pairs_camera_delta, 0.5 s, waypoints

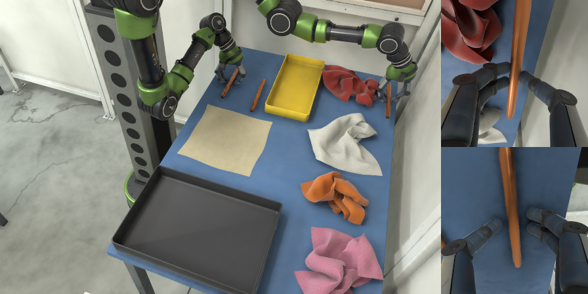R 38 -262 1387, 0 65 76, -94 -25 22, 34, tips 0 -26 145, 12 25 146, -12 25 146. L 598 -174 1251, 1 66 75, 95 22 -20, 9, tips 0 14 145, 12 -13 146, -12 -13 146. Base. Camera 892, 0 -66 -75

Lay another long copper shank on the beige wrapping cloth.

R: position x=+0 y=+0 z=+0 rotation rx=-0.1 ry=+0.0 rz=+0.0 grip=-9 thumb thumb_x=+0 thumb_y=+5 thumb_z=+1 index index_x=+0 index_y=-5 index_z=+0 middle middle_x=+0 middle_y=-5 middle_z=+0 | L: position x=+0 y=-1 z=-1 grip=-9 thumb thumb_x=+0 thumb_y=-18 thumb_z=-8 index index_x=+0 index_y=+17 index_z=-8 middle middle_x=+0 middle_y=+19 middle_z=-9 | base forward=+0 left=+0 turn_left=+0.0
